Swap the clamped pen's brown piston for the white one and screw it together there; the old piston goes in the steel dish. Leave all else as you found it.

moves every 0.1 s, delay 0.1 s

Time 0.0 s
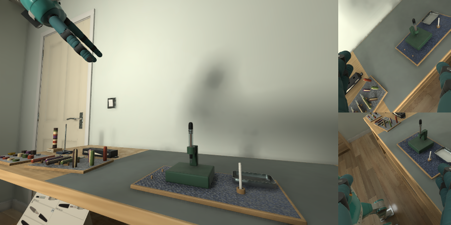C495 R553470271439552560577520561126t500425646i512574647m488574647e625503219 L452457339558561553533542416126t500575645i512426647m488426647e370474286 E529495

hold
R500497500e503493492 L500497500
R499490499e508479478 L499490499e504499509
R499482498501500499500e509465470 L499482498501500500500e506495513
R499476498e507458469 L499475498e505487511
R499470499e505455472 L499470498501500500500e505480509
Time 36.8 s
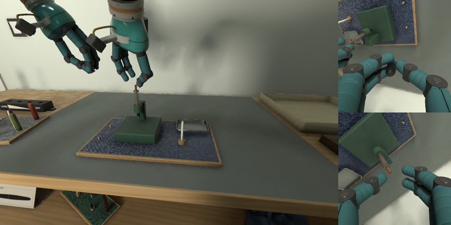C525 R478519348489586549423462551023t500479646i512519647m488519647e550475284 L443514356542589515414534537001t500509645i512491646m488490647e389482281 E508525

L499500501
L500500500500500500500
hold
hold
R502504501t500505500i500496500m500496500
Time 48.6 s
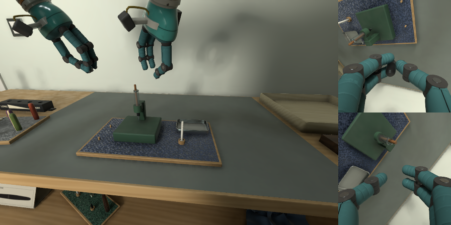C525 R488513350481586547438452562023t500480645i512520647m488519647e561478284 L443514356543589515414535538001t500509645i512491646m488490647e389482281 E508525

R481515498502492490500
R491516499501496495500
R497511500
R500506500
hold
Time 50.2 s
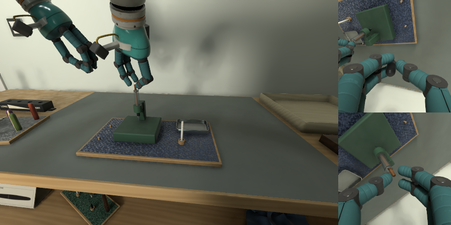C525 R478522349490587549423462551009t500488643i512513645m488513645e549479283 L443514356543589515414535538001t500509645i512491646m488490647e389482281 E508525

Rt500498501
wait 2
R501500501t500505500i500496500m500496500
R502501501e501496500
Rt500505500e501497500
Rt500505500i500496500m500496500
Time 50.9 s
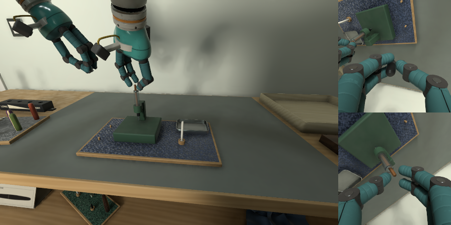C525 R479523349490587549423462551010t500487645i512513646m488513646e549479283 L443514356543589515414535538001t500509645i512491646m488490647e389482281 E508525

Rt500505500i500496500
Rt500505500i500496500m500496500
Rt500499500i500496501m500496501
Ri500496500m500496500
Ri500501500m500495500
Rt500505498i500498499m500499499
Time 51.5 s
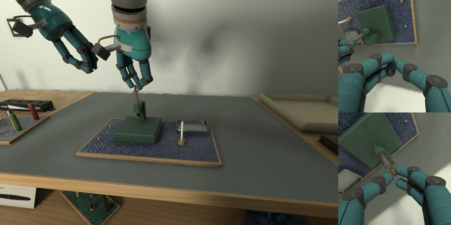C525 R479523349490587549423462551002t500489646i512508647m488507647e549478283 L443514356543589515414535538001t500509645i512491646m488490647e389482281 E508525

Rt500510496i500494497m500496498
Rt500516493i500489495m500493496
Rt500518491i500487494m500490495
hold
Rt500512494i500489495m500496498
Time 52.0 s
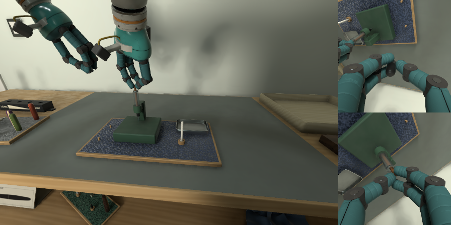C525 R479523349490587549423462551000t500494644i512507646m488501644e549479283 L443514356543589515414535538001t500509645i512491646m488490647e389482281 E508525

Rt500506497i500493497m500500501
Rt500505498i500494498m500501501
Rt500505498
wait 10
R500500500500504500500
R500500499500509500500
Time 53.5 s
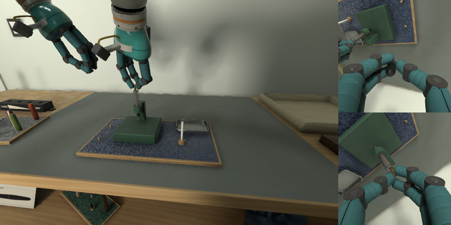C525 R479523349491587549424462553000t500493645i512507646m488503645e549478283 L443514356543589515414535538001t500509645i512491646m488490647e389482281 E508525

R500500498500511500500
R501500499500510500500
R501499499
R500499500500502500500
R500498500
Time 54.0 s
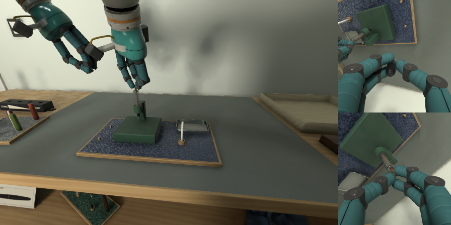C525 R479523349497587550432462563000t500493645i512507646m488503645e546478283 L443514356543589515414535538001t500509645i512491646m488490647e389482281 E508525

hold
R500498500
Rt500507497i500491496m500498499
Rt500509496i500490495m500497498
Rt500511495i500489495m500495498
Rt500513494i500488494m500494497
R500499499500502500500t500515493i500486494m500493497
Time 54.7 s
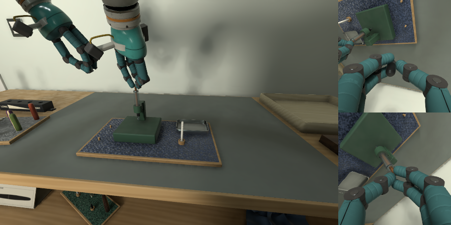C525 R479522349497587550432462563000t500494645i512506646m488501644e546478283 L443514356543589515414535538001t500509645i512491646m488490647e389482281 E508525

R500499499500504500500t500514493
R500498500500505500500t500514493i500486493
R500498500500505500500t500515492i500487494m500493497
R500499500500506500500t500515492
R500501500500506499500t500511494i500491496m500494497
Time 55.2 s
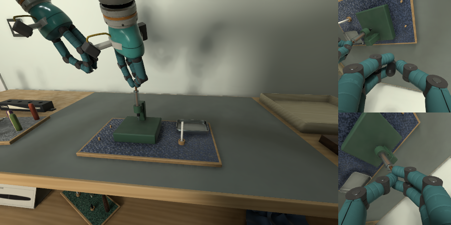C525 R479522348502587550438462568000t500497644i512504646m488502644e543477283 L443514356543589515414535538001t500509645i512491646m488490647e389482281 E508525

R500501500500505499500t500506498i500495498m500498499
R500501501500505500500t500506497i500496498m500496498
Rt500507497m500495498
Rt500508496i500496499m500494498
Rt500509495i500496498m500493497
